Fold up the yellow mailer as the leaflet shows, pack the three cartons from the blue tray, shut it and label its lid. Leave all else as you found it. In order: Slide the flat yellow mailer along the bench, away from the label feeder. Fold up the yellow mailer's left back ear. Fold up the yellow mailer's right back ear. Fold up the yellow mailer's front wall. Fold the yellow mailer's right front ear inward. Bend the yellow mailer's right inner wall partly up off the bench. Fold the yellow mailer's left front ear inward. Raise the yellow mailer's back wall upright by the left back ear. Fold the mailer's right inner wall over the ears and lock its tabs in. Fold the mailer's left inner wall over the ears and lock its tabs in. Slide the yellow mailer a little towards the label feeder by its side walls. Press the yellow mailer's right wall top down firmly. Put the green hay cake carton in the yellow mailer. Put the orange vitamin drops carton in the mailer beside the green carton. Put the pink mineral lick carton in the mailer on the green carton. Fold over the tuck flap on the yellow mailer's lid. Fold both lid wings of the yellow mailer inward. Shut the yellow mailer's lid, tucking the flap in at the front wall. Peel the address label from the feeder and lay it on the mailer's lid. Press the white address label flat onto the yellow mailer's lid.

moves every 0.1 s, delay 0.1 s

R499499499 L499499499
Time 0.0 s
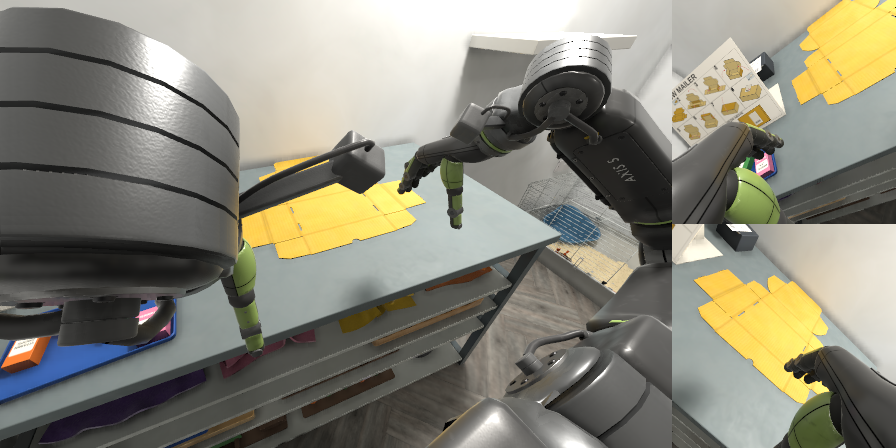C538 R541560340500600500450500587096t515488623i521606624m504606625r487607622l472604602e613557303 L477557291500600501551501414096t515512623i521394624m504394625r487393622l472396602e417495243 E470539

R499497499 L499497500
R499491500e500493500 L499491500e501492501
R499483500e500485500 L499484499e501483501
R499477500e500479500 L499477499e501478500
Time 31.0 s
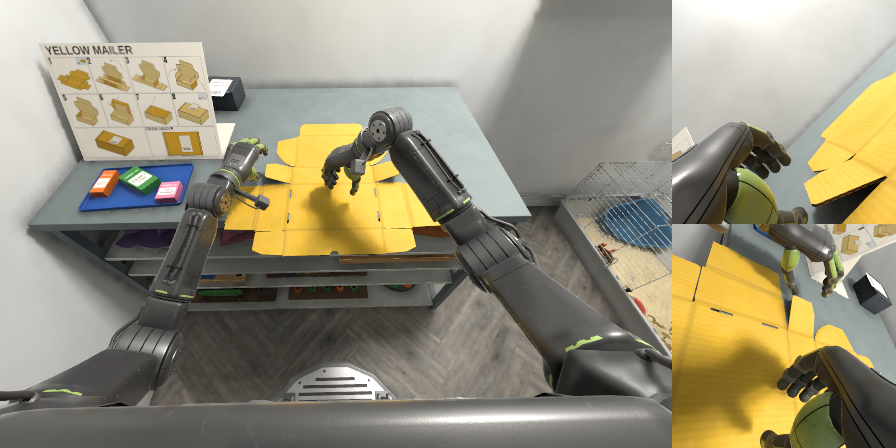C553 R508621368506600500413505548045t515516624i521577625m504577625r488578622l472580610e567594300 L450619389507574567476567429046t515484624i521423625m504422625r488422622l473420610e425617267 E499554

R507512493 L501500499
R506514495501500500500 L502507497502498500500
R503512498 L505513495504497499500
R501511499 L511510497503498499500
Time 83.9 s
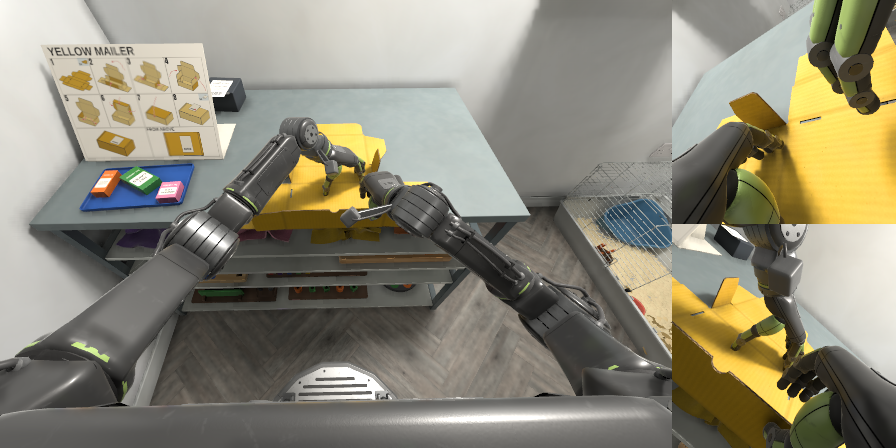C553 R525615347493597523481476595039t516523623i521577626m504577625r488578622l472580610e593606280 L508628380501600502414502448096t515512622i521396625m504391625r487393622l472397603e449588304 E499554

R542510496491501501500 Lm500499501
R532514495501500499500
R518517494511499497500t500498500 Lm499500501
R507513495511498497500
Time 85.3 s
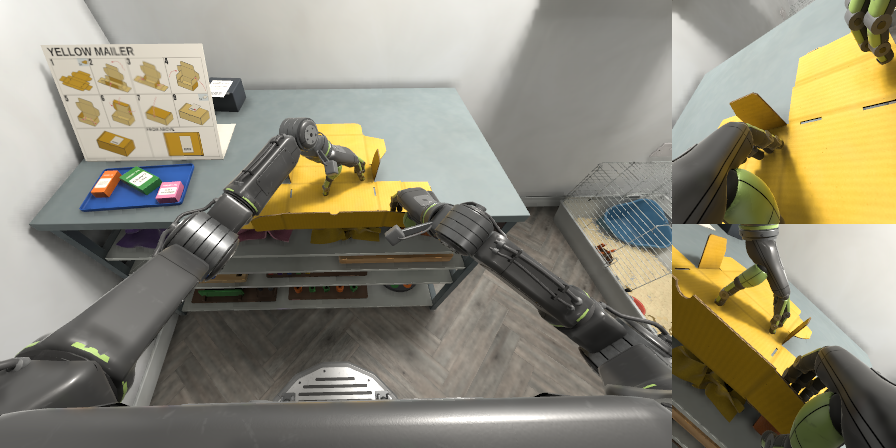C553 R542623344495597524480475595046t515516624i521577626m504577625r488578622l472580610e609603266 L508628380502600503414503448096t515513622i521396625m504392625r487393622l472397603e449588304 E499554

hold
Lm500505502
hold
hold
Lm500505501
Lm500506501
hold
hold
Lm500506502
Lm500507502
hold
Lm501507503
hold
Lm501508503
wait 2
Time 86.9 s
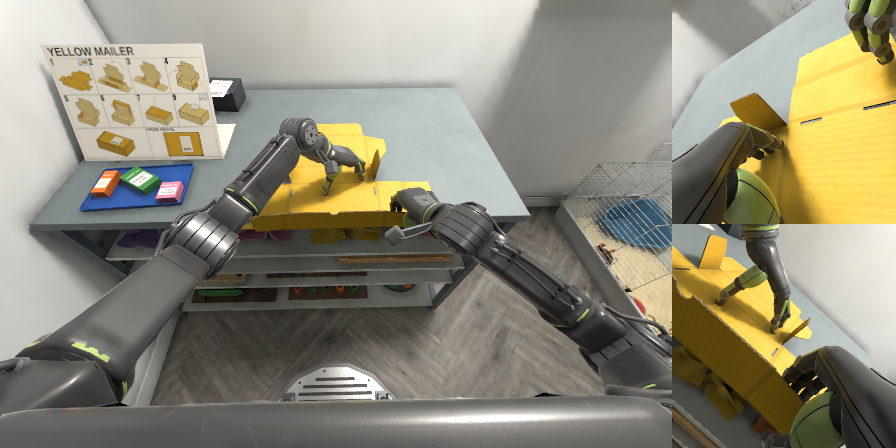C553 R542623343495597524480475595046t515516624i521577626m504577625r488578622l472580610e608603265 L508628380502600503414503448096t515514622i521396625m504393625r487393622l472397603e449588304 E499554

hold
Lm500508502
Lm500509502
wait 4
R504500514500499500500 Lm501509502
R507501527499497500500
R502501531498492500500 Lm501510502
R494499530498486500500
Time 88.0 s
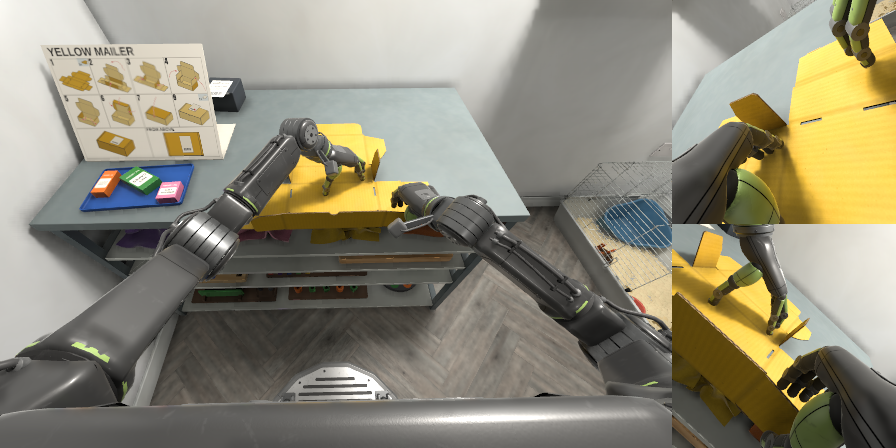C553 R544623349494597523478476595046t515516624i521577626m504577625r488578622l472580610e608601268 L508628380502600503414503448096t515514622i521396625m504393625r487393622l472397603e449588304 E499554

R488499526498482501500 Lm501510503
R484501520497482502500
R483501515496482503500t499503500
R482501512496482503500
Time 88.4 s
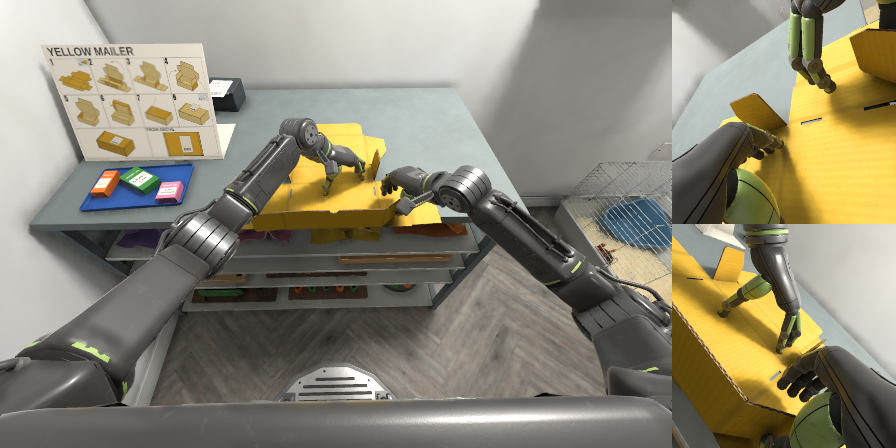C553 R539623360488598517457479588048t515514624i521577626m504577625r488578622l472580610e607596277 L508628380502600503414503448096t515514622i521396625m504393625r487393622l472397603e449588304 E499554

R480502509497481502500
R479502506497481501500t500503500
R479502503496482501500t500503500
R479502500496482502500t500503500 Lm500511502
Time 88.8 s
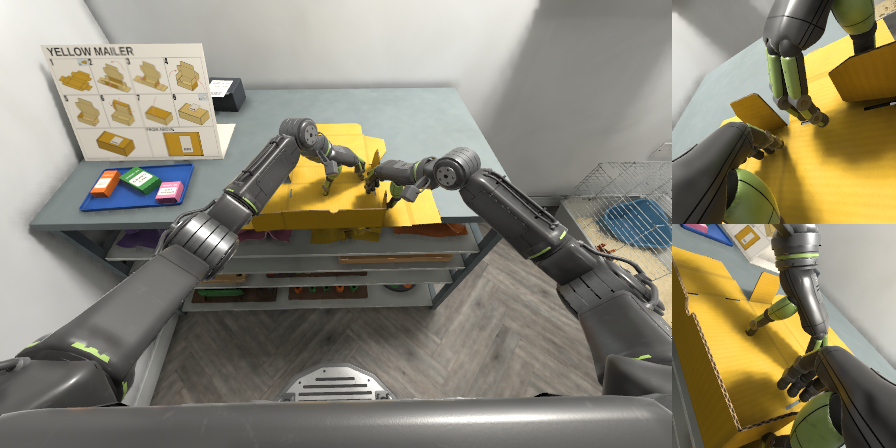C553 R530623363481598507434482573047t515515624i521577626m504577625r488578622l472580610e602593286 L508628380502600503415503448096t516514622i521396625m504393625r487393622l472397603e449588304 E499554

R479502497496482501500t500503500
R478502494496481501500
R478502490496481501500t501502500
R479502485496482500500
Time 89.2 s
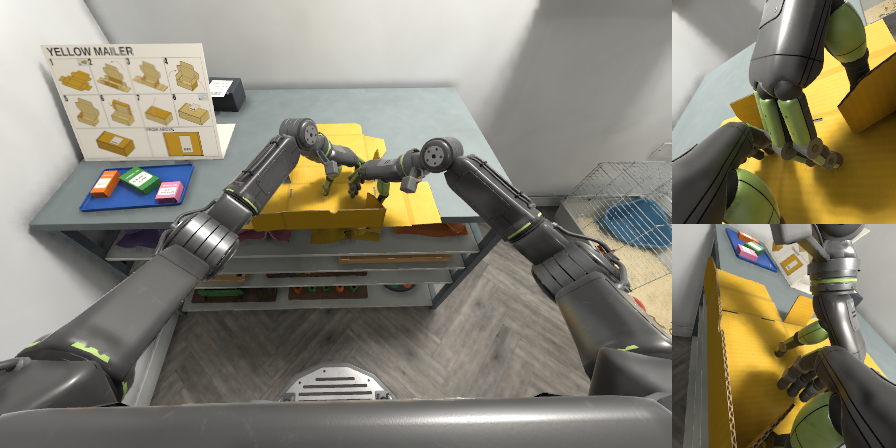C553 R521624361479598495417484553045t514517624i521577626m504577625r488578622l472580610e594592293 L508628380502600503414503448096t516514622i521396625m504394625r487393622l472397603e449588303 E499554

R481502480497482500500
R483502478497483500500
R490501485498490500500t502501500
R498500497500498500500
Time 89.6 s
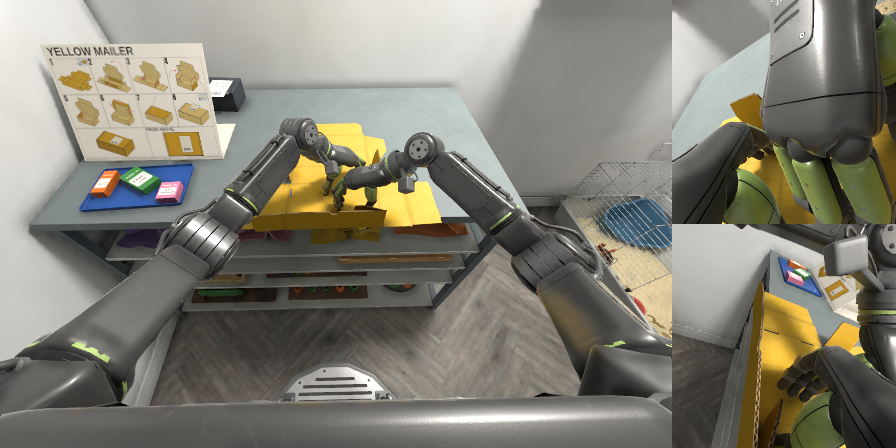C553 R513625353481597485405486529045t514517624i521577626m504577625r488578622l472580610e588592296 L509628380502600503414503448096t516514622i521396625m504394625r487393622l472397603e449588303 E499554

R509496509503508501500t502500500
R518492517506516501500
R522491518508519501500
R523493516509520501500t501499500
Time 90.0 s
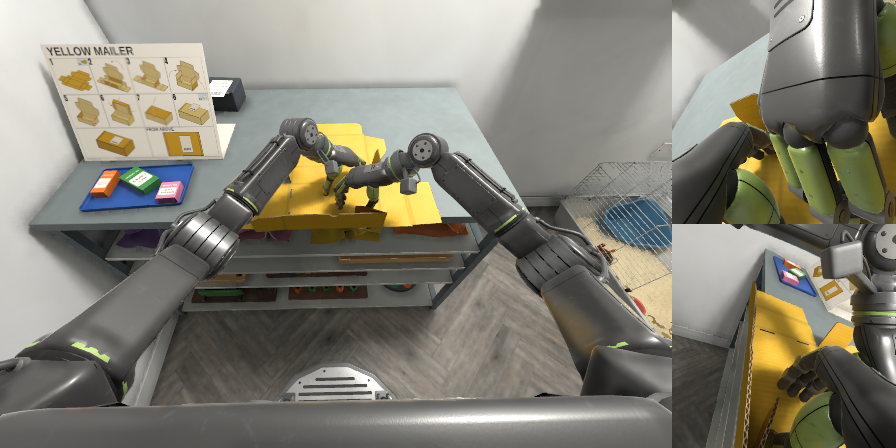C553 R516624355479597491408484537044t516518624i521577626m504577625r488578622l472580610e591592294 L509628380502600503414503448096t516514622i521396625m504394625r487393622l472397603e449588303 E499554

R524496511510519500500t500499500
R526497506511518500500
R527497501512517499500t499499500
R526498498512516498500
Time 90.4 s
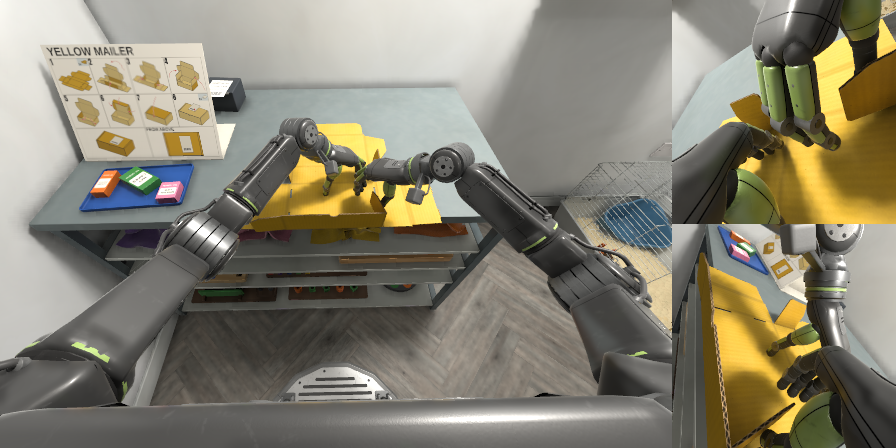C553 R527621361479597512423476559045t516517624i521577626m504577625r488578622l472580610e602593286 L509628380502600503414503448096t516514622i521396625m504394625r487393622l472397603e449588303 E499554

R516498498507510499500
R505499500502503500500
hold
hold
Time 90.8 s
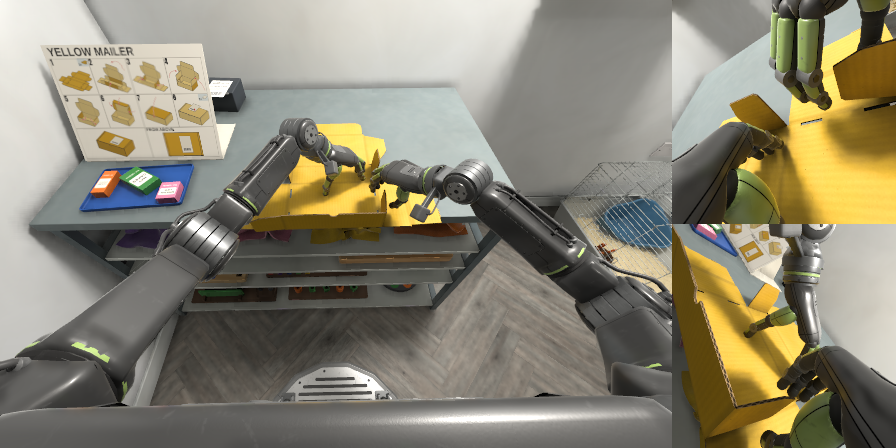C553 R534620361484595526432470567045t515517624i521577626m504577625r488578622l472580610e608594278 L508628380502600503414503448096t515514622i521396625m504394625r487393622l472397603e449588304 E499554

hold
R499500500
hold
R498500499
hold
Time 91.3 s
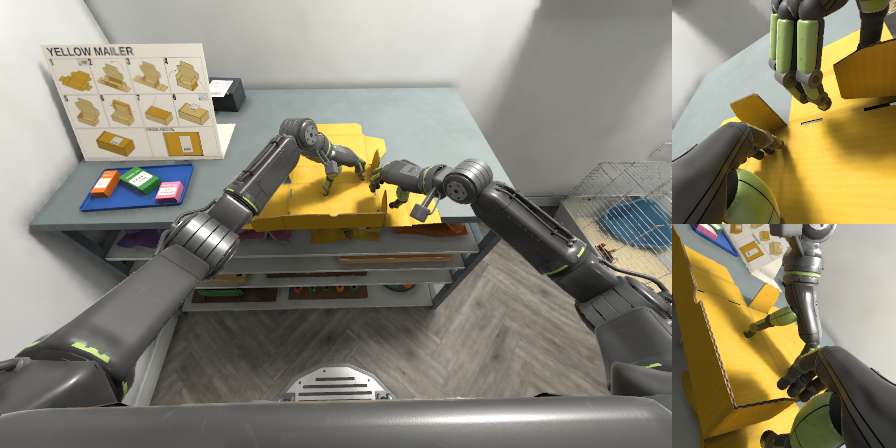C553 R534620361484595526432470567045t515517624i521577626m504577625r488578622l472580610e608594278 L509628380502600503414503448096t516514622i521396625m504394625r487393622l472397603e449588303 E499554

hold
R500500501
hold
R501499504497500504500 Lm501510502
R505498510489501514500
R508497515484503522500
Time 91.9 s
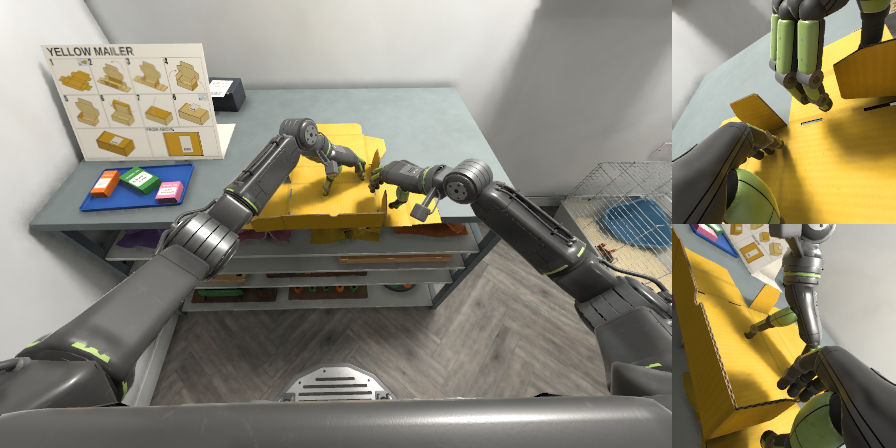C553 R534620361482595524432470567045t515517624i521577626m504577625r488578622l472580610e608594278 L509628380502600503414503448096t516514622i521396625m504394625r487393622l472397603e449588304 E499554

R508497516483503524500
R513497505489503523500
R523496485502503519500
R531497468513504514500
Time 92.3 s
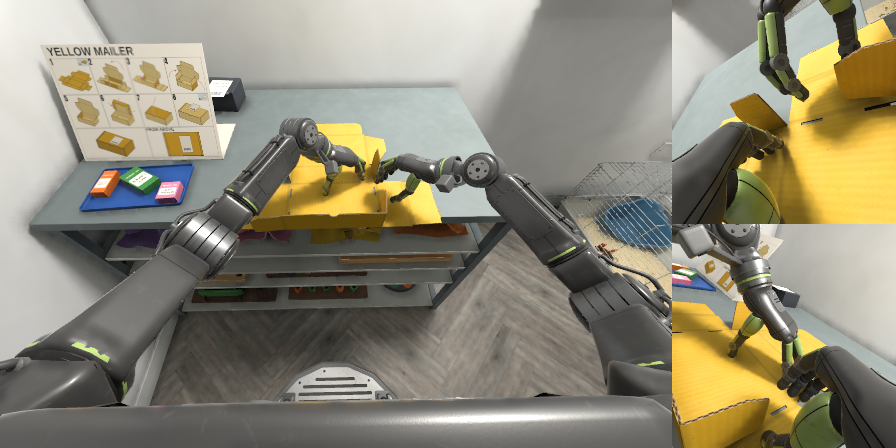C553 R538618365450586506447464577045t515517624i521577626m504577625r488578622l472580610e607595278 L509628380502600503414503448096t516514622i521396625m504394625r487393622l472397603e449588303 E499554

R533498458520505509500e527509432 Lm500510503
R531501458522505503500e518508432
R527508466522505498500
R522515477520506494500
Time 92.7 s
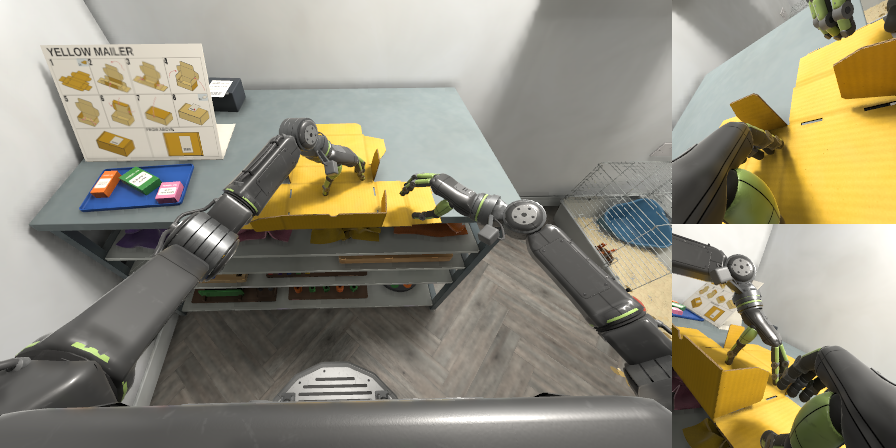C553 R551617351440574531458438567046t515517624i521577626m504577625r488578622l472580610e616600252 L508628380502600503414503448096t515514622i521396625m504394625r487393622l472397603e448588304 E499554

R518521486517506490500
R514523492514506488500
R512525495513506488500 Lm501510502
R510521497511505489500
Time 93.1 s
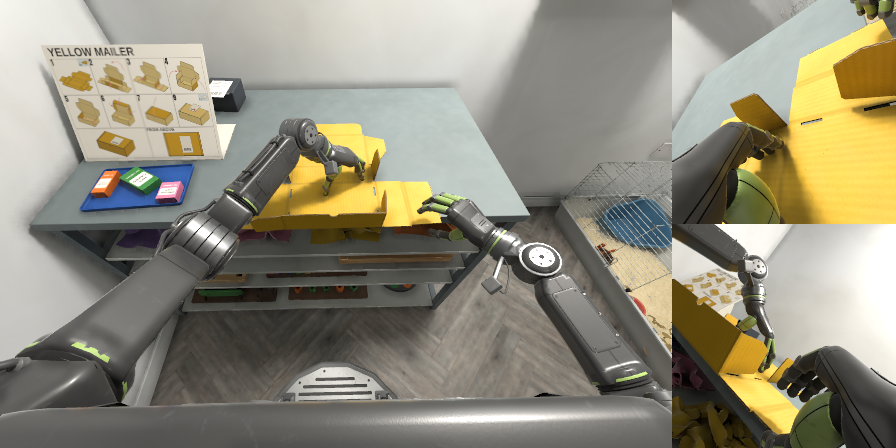C553 R561625344454570555454428553046t515517624i521577626m504577625r488578622l472580610e609609234 L508628380502600503415503448096t515514622i521396625m504393626r487393622l472397603e448588304 E499554

R505511498
hold
hold
hold
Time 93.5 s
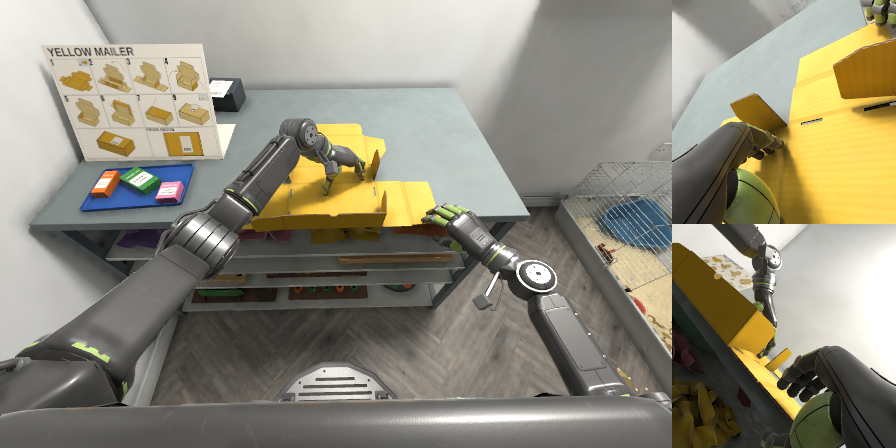C553 R564631343463568564450428548046t515517624i521577626m504577625r488578622l472580610e603613229 L508628380502600503415503448096t515514622i521396625m504393625r487393622l472397603e449588304 E499554

hold
R499500502
R499500503
hold
Lm501510501
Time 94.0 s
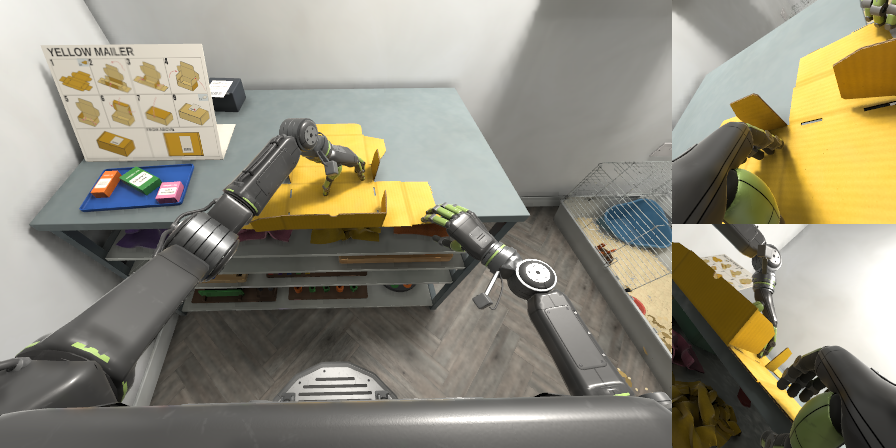C553 R564631343463568563450428548046t515517624i521577626m504577625r488578622l472580610e604613229 L508628380502600503415503448096t515514622i521396625m504393625r487393622l472397603e449588304 E499554

hold
hold
hold
R497499511
R494498521 Lm501511503
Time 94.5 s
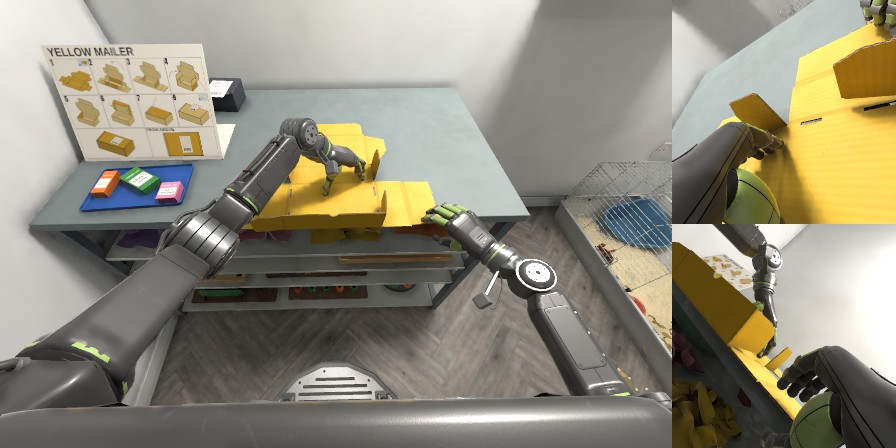C553 R564631343463568563450428548046t515517624i521577626m504577625r488578622l472580610e603613229 L508628380501600503415503448096t515514622i521396625m504393624r487393622l472397603e449588304 E499554

R493498524
R494497522e502499522
R496484515500500499500e513490517
R497470508500499498500
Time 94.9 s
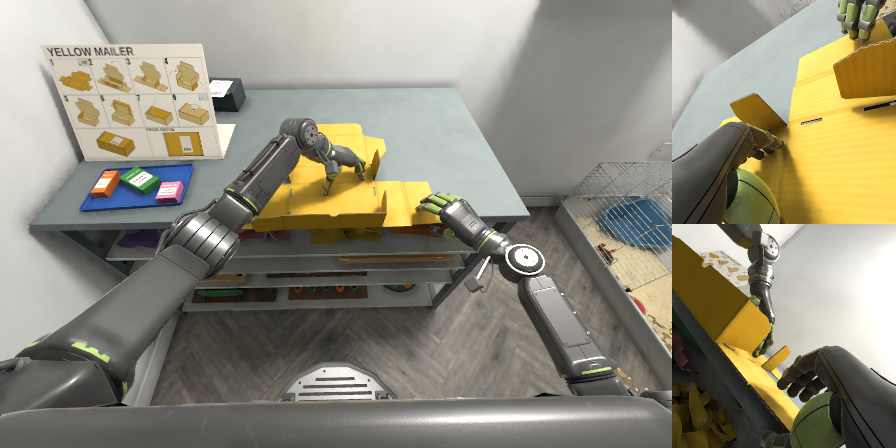C553 R562630352463568563450428548046t515517624i521577626m504577625r488578622l472580610e604613239 L508628380502600503415503448096t515514622i521396625m504393625r487393622l472397603e449588304 E499554

R495464505499498496500
R490464506498497495500
R485466506498496494500
R481469505498496494500
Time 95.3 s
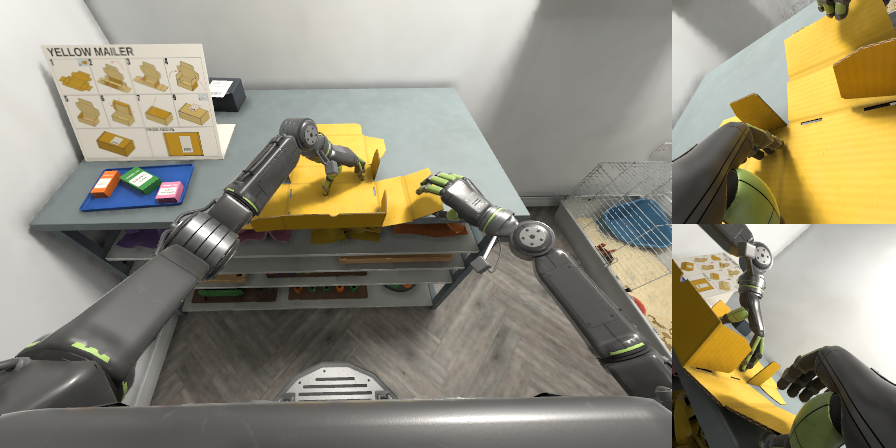C553 R560618355465570562446431547047t516515625i521577626m504577625r488578622l472580610e616602246 L508628380502600503415503448096t515514622i521396625m504393625r487393622l472397603e449588304 E499554

R477471504498496494500t499502500 Lm501511503
R473473503498496493500
R471477503497497492500
R468480502497497492500t499503500
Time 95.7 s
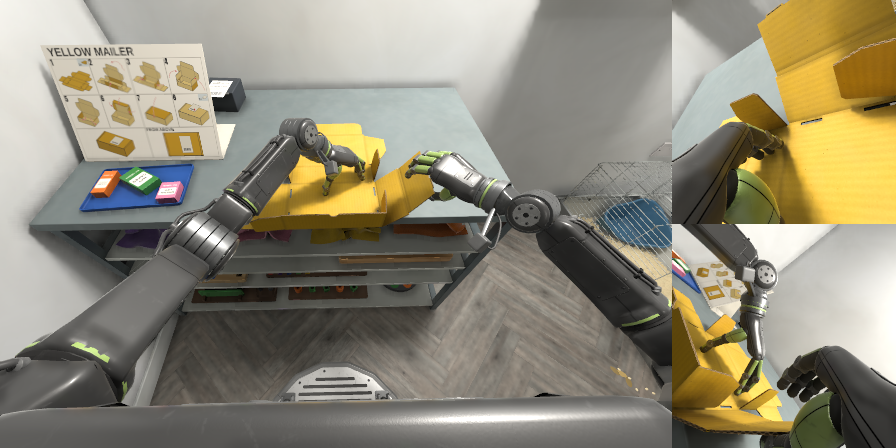C553 R550603356469576558435439545047t515515625i521577626m504577625r488578622l472580610e620593257 L508628380502600503415503448096t515514622i521396625m504393625r487393622l472397603e448588304 E499554

R466483501498497492500
R467486500499497492500
R480493500t500503499
R495499500t501503499
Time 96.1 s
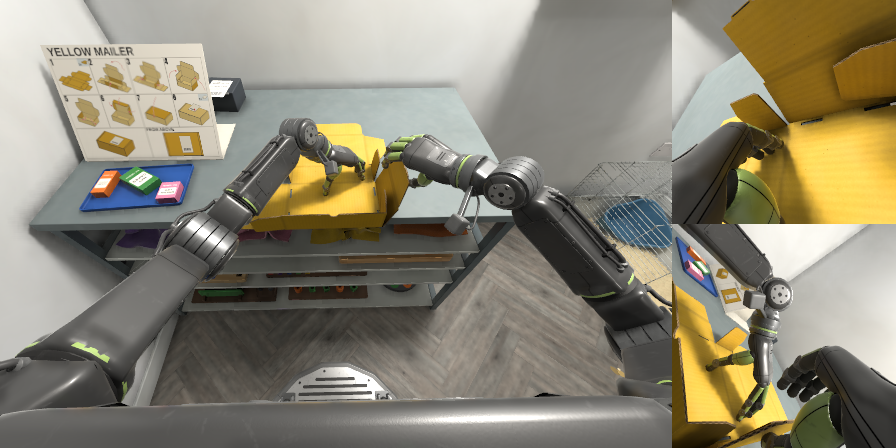C553 R536596356476581554426449544046t514516625i521577626m504577625r488578622l472580610e613596269 L508628380502600503415503448096t516514622i521396625m504393625r487393622l472397603e449588304 E499554

R518507501501501504500
R536513501501503509500
R543517499501504511500
R542514498502503509500t501500500 Lm500511502
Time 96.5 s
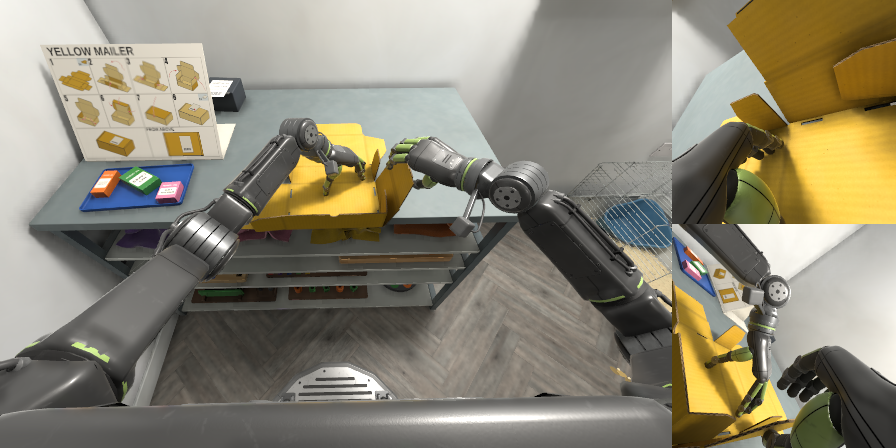C553 R543598356473579555430445545044t514518624i521577626m504577625r488578622l472580610e617594263 L508628380502600503415503448096t516514622i521396625m504394626r487393622l472397603e449588303 E499554

R541500497501502504500
R536487496499500500500t501498501
R520488497
R506495500
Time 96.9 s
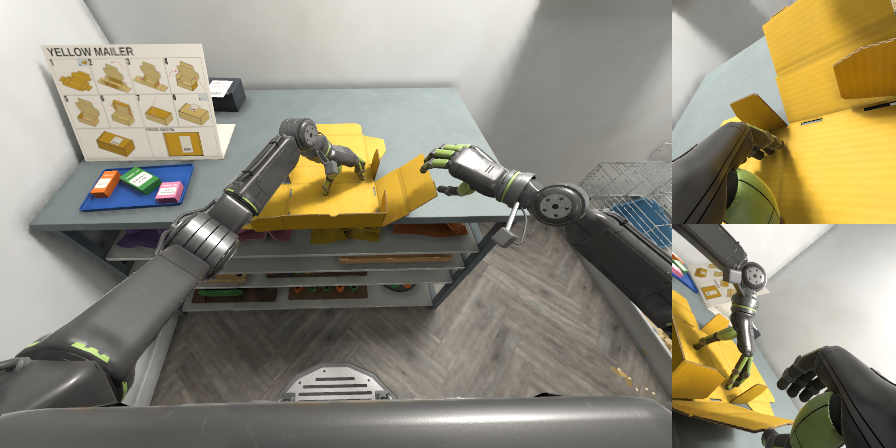C553 R560598354468576557436439546044t515518624i521577626m504577625r488578622l472580610e626584252 L508628380502600503414503448096t515514622i521396625m504394625r487393622l472397603e448588304 E499554

Lm501511502
hold
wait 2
R499501500
hold
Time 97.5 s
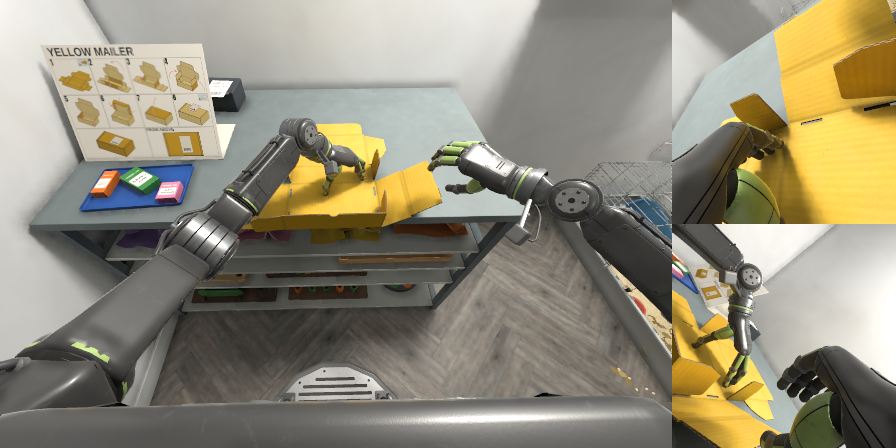C553 R562597354468576557435439546046t515516625i521577626m504577625r488578622l472580610e627583252 L508628380502600503414503448096t516514622i521396625m504394625r487393622l472397603e448588304 E499554

hold
hold
hold
R483497505509497492500 L498505497t501481504i500508500m500513500r500508500l500507504
R466494508518494484500 L497492497498500501500t500478503i500512501r500512500l500510505
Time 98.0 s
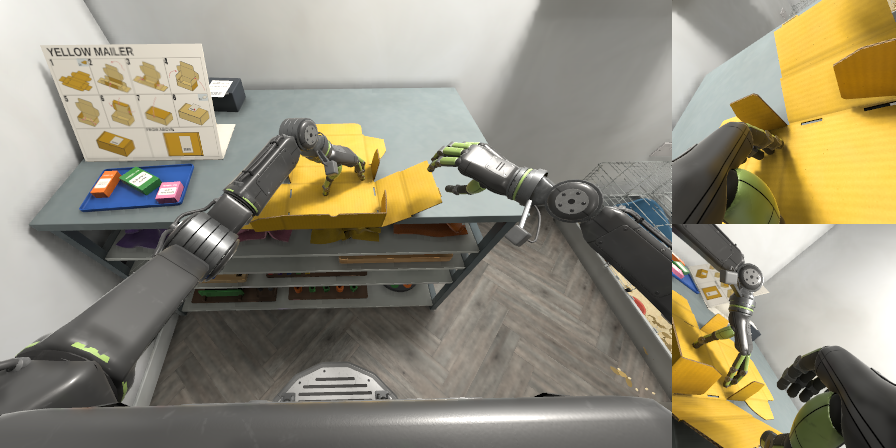C553 R561597354470576558434440544046t515516625i521577626m504577625r488578622l472580610e627583251 L508628380502600503415503448096t516513622i521396625m504393625r487393622l472397603e448588304 E499554

R459491509522493481500 L488478495501500497500t499481502i500513500r500511500l500510505
R458490507523493481500 L477467490504501491500t499489500i500511500m500512500r500511500l500511503
R457491505521494481500 L466466484507502488500t499492500i500511500m500512500r500512500l500511502
R455494506517496481500 L461468481508502486500t499493500i500512500m500512500r500511500l500507501
